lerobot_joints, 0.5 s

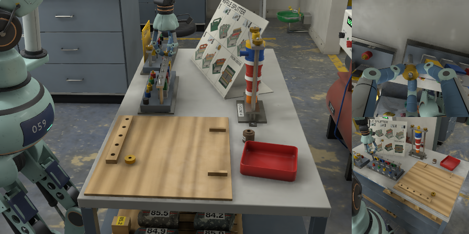R joints -59 43 83 -9 51 153, 278 499 118, -1 -1 -100, 3 -100 1, 22, tips 0 -19 146, 17 10 146, -13 12 145. Torso joints 270. Base. Camera 861 -841 634, -34 81 -48, 93 37 -3
{"j1.pos": -59.3, "j2.pos": 42.6, "j3.pos": 83.2, "j4.pos": -9.0, "j5.pos": 51.0, "j6.pos": 153.0, "grip.pos": 15, "thumb_x.pos": 0.0, "thumb_y.pos": -18.9, "thumb_z.pos": 145.6, "index_x.pos": 16.7, "index_y.pos": 9.7, "index_z.pos": 145.8, "middle_x.pos": -13.4, "middle_y.pos": 12.3, "middle_z.pos": 145.1, "t1.pos": 270.1, "forward.pos": 0.0, "left.pos": 0.0, "turn_left.pos": 0.0}

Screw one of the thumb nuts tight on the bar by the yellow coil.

{"j1.pos": -59.3, "j2.pos": 42.7, "j3.pos": 83.0, "j4.pos": -8.9, "j5.pos": 51.1, "j6.pos": 153.5, "grip.pos": 20, "thumb_x.pos": 0.0, "thumb_y.pos": -23.6, "thumb_z.pos": 145.9, "index_x.pos": 20.4, "index_y.pos": 12.0, "index_z.pos": 146.1, "middle_x.pos": -17.0, "middle_y.pos": 14.4, "middle_z.pos": 145.4, "t1.pos": 270.1, "forward.pos": -0.1, "left.pos": -0.1, "turn_left.pos": 0.0}
